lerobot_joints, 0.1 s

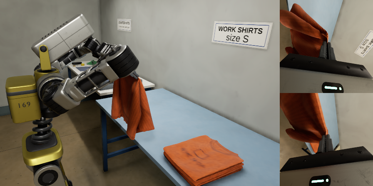R joints 131 39 -99 126 -104 82 -1, 441 -107 450, 76 1 -65, 65 1 76, 2. L joints 108 37 -74 127 67 -101 -6, 439 108 451, 76 1 -65, 65 1 76, 3. Torso joints 481. Base. Camera -42 -989 724, 47 81 -34, 87 -49 2
{"right_j1.pos": 131.5, "right_j2.pos": 38.6, "right_j3.pos": -98.8, "right_j4.pos": 126.4, "right_j5.pos": -103.5, "right_j6.pos": 82.4, "right_j7.pos": -1.3, "right_grip.pos": 2, "left_j1.pos": 108.3, "left_j2.pos": 37.3, "left_j3.pos": -74.3, "left_j4.pos": 126.7, "left_j5.pos": 67.3, "left_j6.pos": -101.3, "left_j7.pos": -6.0, "left_grip.pos": 3, "t1.pos": 480.5, "forward.pos": 0.0, "left.pos": 0.0, "turn_left.pos": 0.0}

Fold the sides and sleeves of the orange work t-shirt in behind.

{"right_j1.pos": 130.6, "right_j2.pos": 38.9, "right_j3.pos": -99.2, "right_j4.pos": 128.3, "right_j5.pos": -103.4, "right_j6.pos": 82.4, "right_j7.pos": 0.4, "right_grip.pos": 0, "left_j1.pos": 108.1, "left_j2.pos": 37.9, "left_j3.pos": -75.5, "left_j4.pos": 128.3, "left_j5.pos": 69.0, "left_j6.pos": -100.7, "left_j7.pos": -4.0, "left_grip.pos": 0, "t1.pos": 482.0, "forward.pos": 0.0, "left.pos": 0.0, "turn_left.pos": 0.0}
